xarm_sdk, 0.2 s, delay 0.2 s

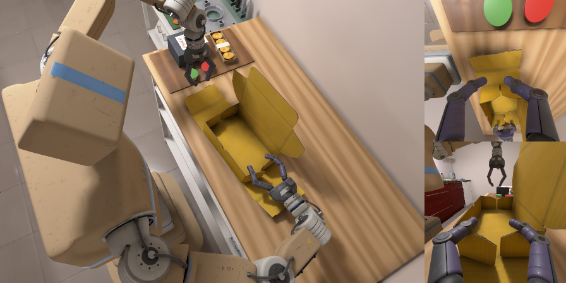R 457 -151 75, -10 99 -8, 99 10 -1, 57, tips 0 -40 146, 0 33 146. L 424 211 116, 3 -25 -97, 100 0 3, 30, tips 0 24 146, 0 -23 147. Base. Camera 103 -357 936, 26 36 -90, 88 -48 6
right.set_servo_cartesian([457.0, -150.8, 74.9, -173.3, -85.6, 89.2])
right.set_gripper_position(383)
right.move_thumb(0.0, -39.9, 145.5)
right.move_index(0.0, 33.5, 146.2)
left.set_servo_cartesian([423.7, 210.7, 116.2, 178.1, 14.2, 89.3])
left.set_gripper_position(206)
left.move_thumb(0.0, 24.3, 146.0)
left.move_index(0.0, -22.8, 146.8)
base.move(0.0, 0.0, 0.0)

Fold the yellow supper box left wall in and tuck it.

right.set_servo_cartesian([456.7, -149.8, 66.0, -180.8, -85.8, 96.5])
right.set_gripper_position(282)
right.move_thumb(0.0, -36.6, 145.5)
right.move_index(0.0, 31.6, 145.7)
left.set_servo_cartesian([419.0, 253.8, 52.1, 178.0, 14.6, 87.8])
left.set_gripper_position(196)
left.move_thumb(0.0, 23.1, 146.2)
left.move_index(0.0, -22.7, 147.0)
base.move(0.0, 0.2, 0.0)
